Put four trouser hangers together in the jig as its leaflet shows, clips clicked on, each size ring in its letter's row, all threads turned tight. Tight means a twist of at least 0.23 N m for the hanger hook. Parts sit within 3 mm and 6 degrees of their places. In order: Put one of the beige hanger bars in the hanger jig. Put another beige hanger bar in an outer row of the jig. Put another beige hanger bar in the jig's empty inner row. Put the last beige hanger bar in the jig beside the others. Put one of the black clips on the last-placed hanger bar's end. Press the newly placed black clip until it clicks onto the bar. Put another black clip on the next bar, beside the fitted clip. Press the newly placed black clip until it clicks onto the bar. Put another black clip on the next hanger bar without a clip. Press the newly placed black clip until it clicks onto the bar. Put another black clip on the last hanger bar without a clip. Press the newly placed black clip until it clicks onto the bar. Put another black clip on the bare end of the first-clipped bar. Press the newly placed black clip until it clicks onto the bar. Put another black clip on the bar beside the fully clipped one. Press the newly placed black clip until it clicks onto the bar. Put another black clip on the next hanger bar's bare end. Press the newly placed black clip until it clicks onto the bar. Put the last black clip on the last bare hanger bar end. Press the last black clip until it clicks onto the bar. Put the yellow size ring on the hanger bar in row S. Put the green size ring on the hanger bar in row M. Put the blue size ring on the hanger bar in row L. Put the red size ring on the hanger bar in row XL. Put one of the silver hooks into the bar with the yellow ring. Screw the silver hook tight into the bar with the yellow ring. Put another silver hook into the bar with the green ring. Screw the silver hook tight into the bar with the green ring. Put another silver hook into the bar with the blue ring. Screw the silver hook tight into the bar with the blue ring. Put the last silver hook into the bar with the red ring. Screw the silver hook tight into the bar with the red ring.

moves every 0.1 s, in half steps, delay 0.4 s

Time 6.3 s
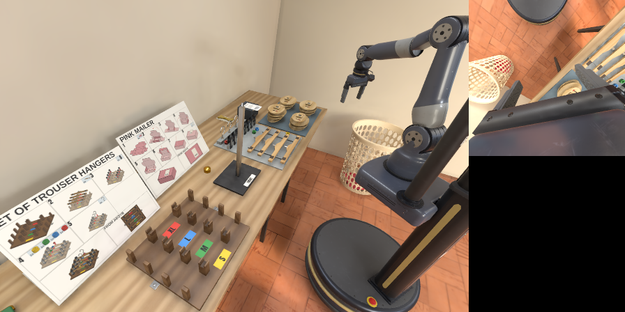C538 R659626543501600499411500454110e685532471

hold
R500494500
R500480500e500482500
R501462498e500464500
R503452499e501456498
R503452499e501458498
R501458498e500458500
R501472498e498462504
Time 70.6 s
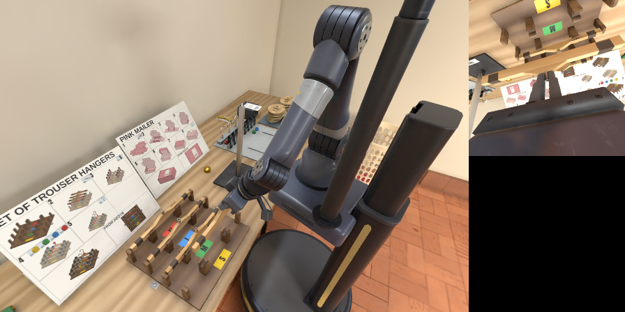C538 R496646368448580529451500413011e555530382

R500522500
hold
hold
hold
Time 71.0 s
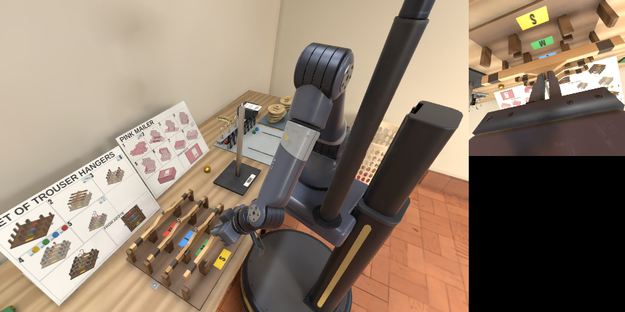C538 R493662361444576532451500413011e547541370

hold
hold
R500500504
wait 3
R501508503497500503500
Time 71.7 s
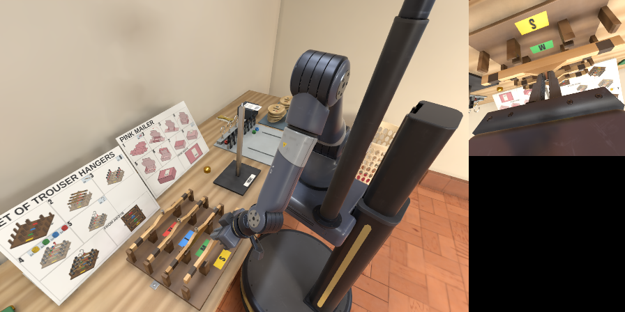C538 R492663361443576531451500413011e547541369

R502516505494500504500
R502520505495500502500
R503520503495500502500
R503518503
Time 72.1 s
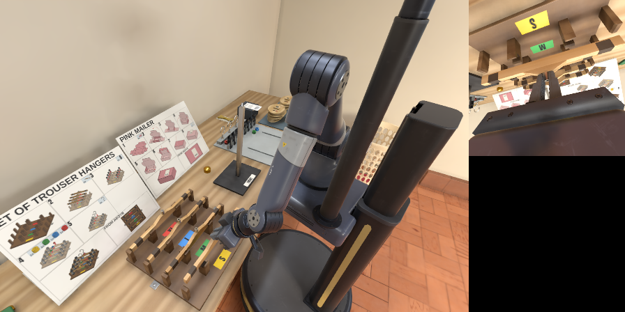C538 R492664361443576531451499413011e547541369

R504514506
R504512506503498499500
R502510505506500496500
R501510503507502494500
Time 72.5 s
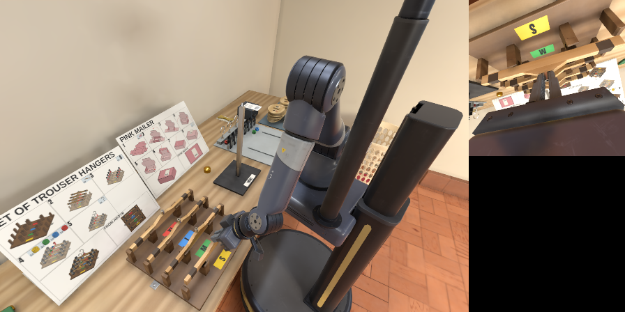C538 R493669362441576528451495413011e545544367

R500510500506502496500
hold
hold
hold
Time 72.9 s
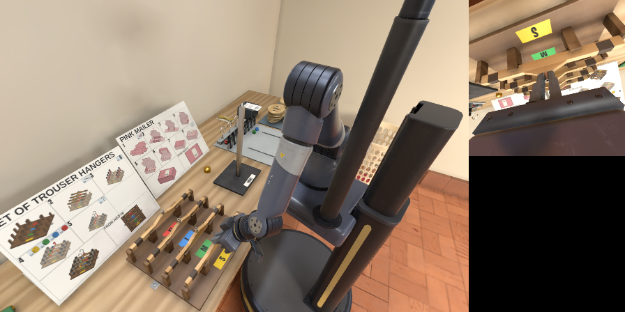C538 R493671362443576530452498412011e544546366

R501500503500500500511
hold
hold
hold
hold
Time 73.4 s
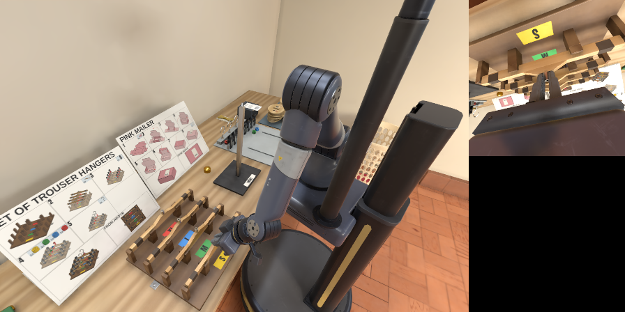C538 R493672362443576531452500412011e543547365

hold
R503484499
R504466500
R506446511497500497500
R504438532495500491500
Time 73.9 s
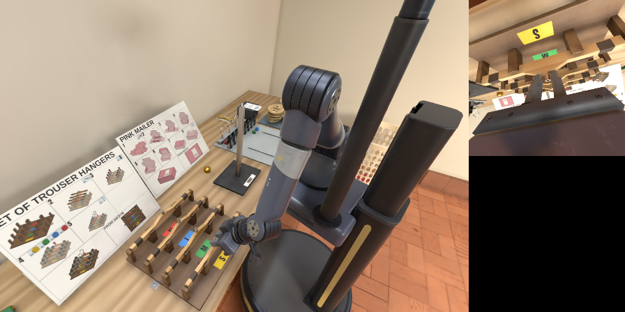C538 R493672362443576531452500412022e543547365

R492456570490500483500
R478482606487500475503
R468492619485500474500
R462492621485500474500
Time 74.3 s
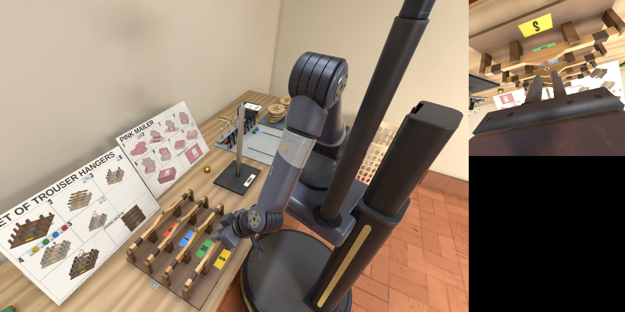C538 R494662365446578530452500412022e547538373

R462490616486500477500
R460490616488500478504
R460490617490500478500
R460490616490498478500
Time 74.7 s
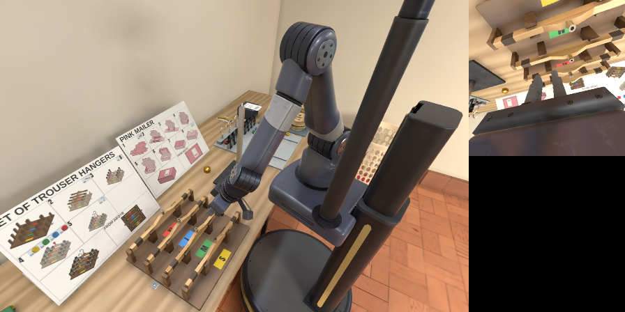C538 R487659388462590521452500413022e542531394

R461490618490498478500
R464490617491498481500
R468492619491500481500
R472492625492500484503
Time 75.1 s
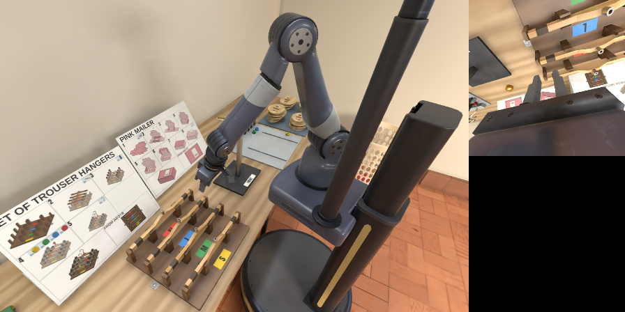C538 R478658413478597512451500413026e537530412

R479494623494498484500
R483494628493500486500
R492498627495500491500
R502500631498500495500
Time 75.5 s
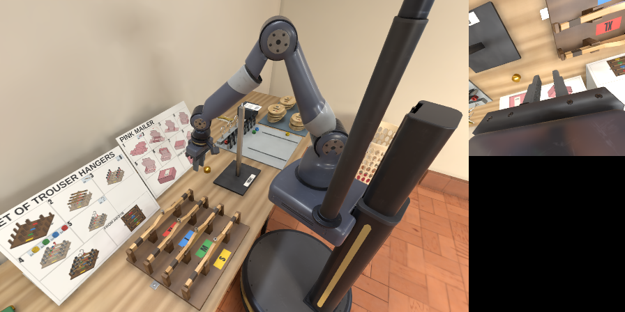C538 R471656438492600504451500413027e531535427

R514502627
R525504627
R539508620502500501503
R551512617
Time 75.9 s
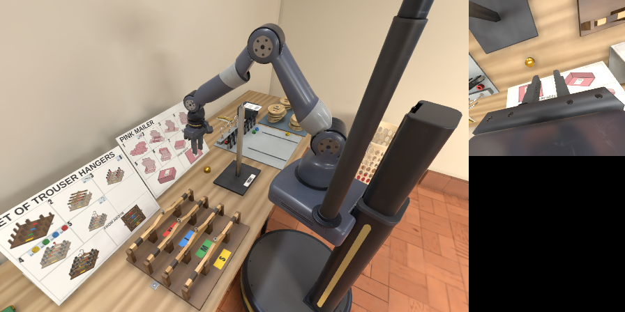C538 R468655466500600499452499412029e527541442

R562514611
R573516606
R581520597
R584522589
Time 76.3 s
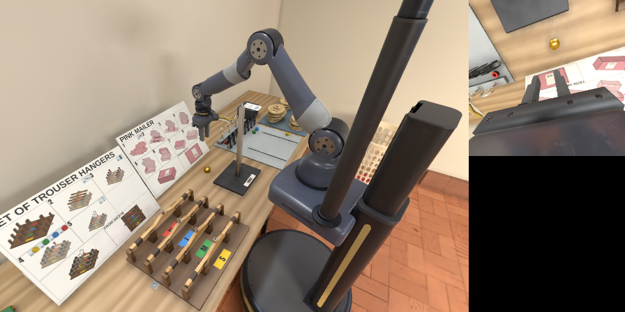C538 R474657489501600499452499412032e529545453

R581526575503500499500
R572530561
R545530536
R524528516
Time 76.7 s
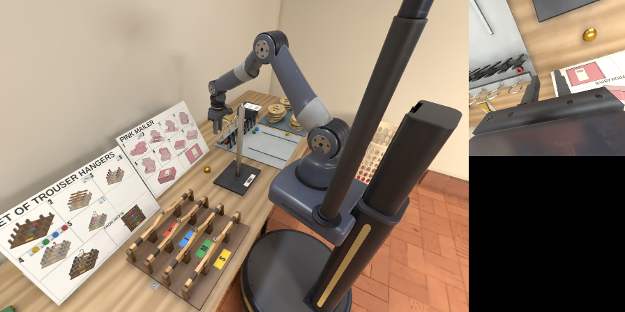C538 R491662514500600499452499412032e537549469

R509516504
R504504500
hold
hold
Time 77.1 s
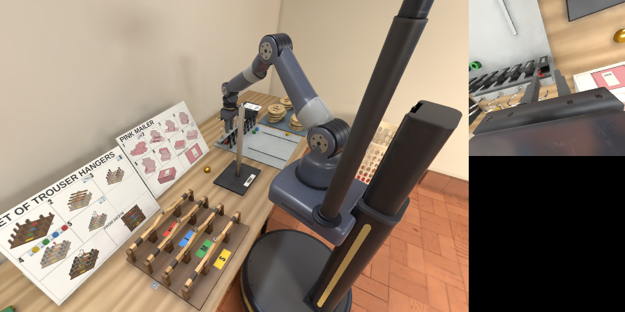C538 R501669523500600500452500412032e540552475

hold
hold
hold
R503498497
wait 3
R503506499
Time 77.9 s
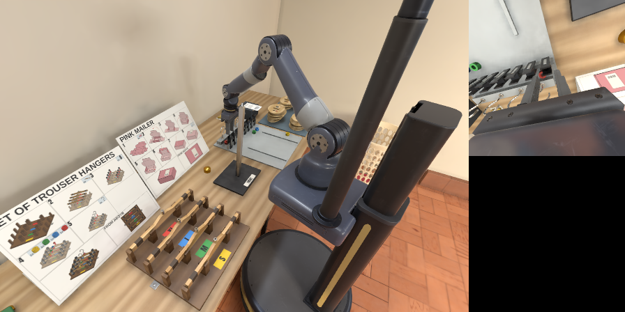C538 R502669523501600500452500412032e540552476

R504518500
R504534500
R503540499499500502500
R503536499
R503524499
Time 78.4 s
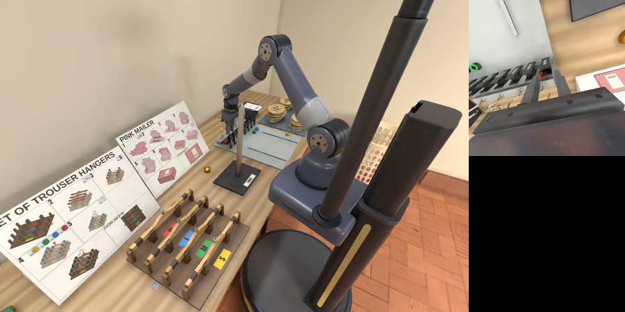C538 R502671523501600500452500412032e540553476

R503512499
hold
hold
R501498498502500501468
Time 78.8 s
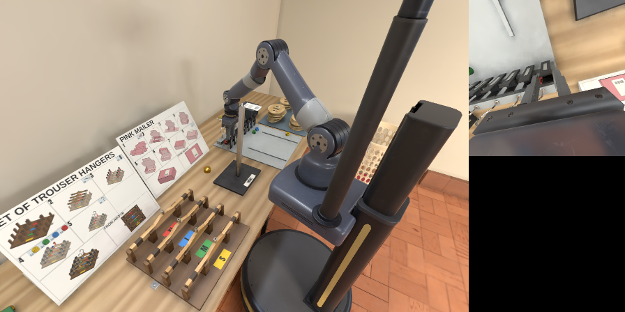C538 R503679523500600499452499412032e538558479

hold
hold
hold
hold
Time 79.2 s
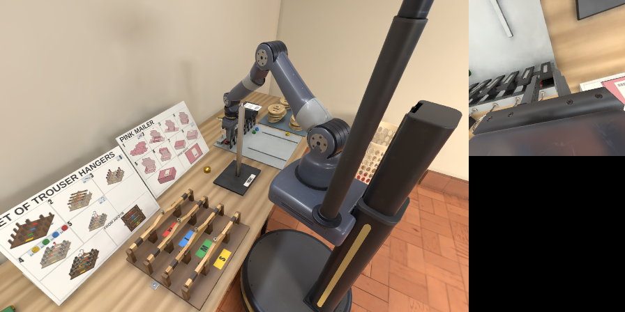C538 R503680523500600500452500412032e538558479

hold
R502484501
R500466500
R492442492
R479426483
